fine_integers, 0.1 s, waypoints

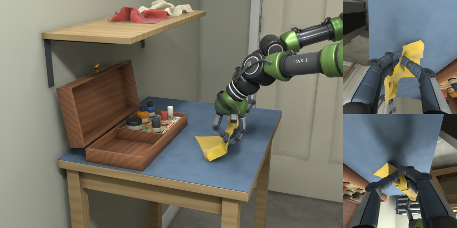R 304 -105 87, 7 37 -93, -98 19 0, 0, tips 0 -5 145, 12 3 147, -12 4 147. L 297 107 75, 4 -23 -97, 98 19 0, 0, tips 0 9 146, 12 -5 148, -12 -5 147. Base. Camera 92 1270 559, 30 -90 -33, -95 -31 0
30425,-10453,8684,-17937,21780,3496,0,0,-531,14529,1152,317,14700,-1151,440,14665,29728,10725,7543,18745,22813,-2222,0,0,894,14636,1152,-497,14779,-1152,-463,14716,0,0,0

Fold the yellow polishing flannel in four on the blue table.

27719,-10214,6022,-17566,21629,3755,0,0,1158,13664,1152,-1088,14068,-1151,-849,14078,27165,10978,4630,18823,22427,-2559,0,0,-1015,13708,1152,1129,14020,-1152,923,14097,0,0,0
